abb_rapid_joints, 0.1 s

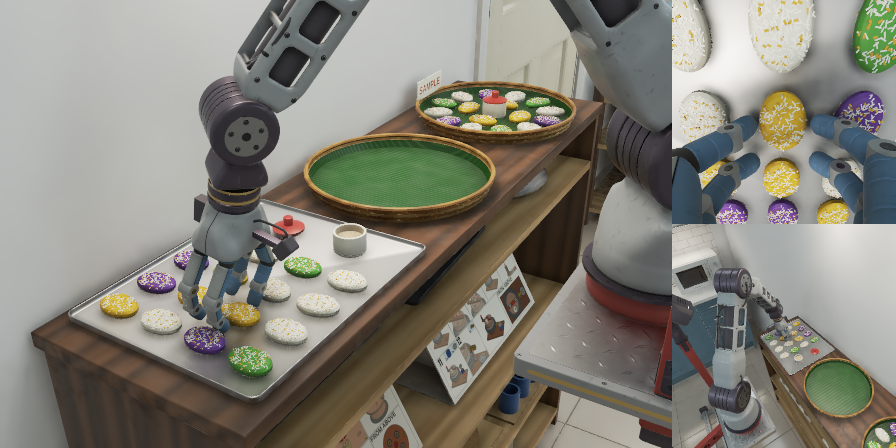R joints -41 30 112 -13 30 -39, 705 337 23, 18 1 -98, -3 100 0, 44, tips 18 -30 147, 18 30 146, -18 30 147, -18 -30 147. Torso joints 418. Camera 139 914 544, 50 -73 -46, -83 -56 -3
MoveAbsJ [-41.3,30.2,112.4,-13.3,29.9,-39.2], vmax, fine, tool0;
g_MoveTo 44.0;
Set_thumb [18.4,-29.7,146.8];
Set_index [18.4,30.3,146.4];
Set_middle [-18.4,30.0,146.6];
Set_ring [-18.4,-30.0,146.6];
Set_torso [418.3];

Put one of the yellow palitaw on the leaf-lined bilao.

MoveAbsJ [-41.3,30.1,112.4,-13.4,30.1,-39.1], vmax, fine, tool0;
g_MoveTo 34.5;
Set_thumb [18.4,-25.3,146.8];
Set_index [18.4,25.5,146.4];
Set_middle [-18.4,25.4,146.6];
Set_ring [-18.4,-25.4,146.6];
